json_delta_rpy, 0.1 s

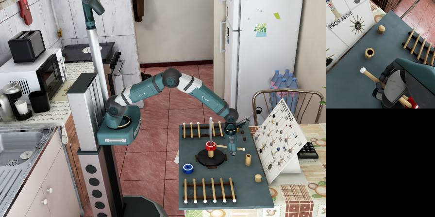R 667 7 75, 3 60 -80, -5 -80 -60, 0, tips 19 35 107, 19 54 107, 7 46 62. Base. Camera 531 -1474 1192, -13 86 -50, 99 11 -8

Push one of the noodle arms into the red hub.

{"arm": {"position": {"x": -0.7, "y": 1.0, "z": 1.8}, "rotation": {"roll": 0.0, "pitch": 0.0, "yaw": 0.2}}}
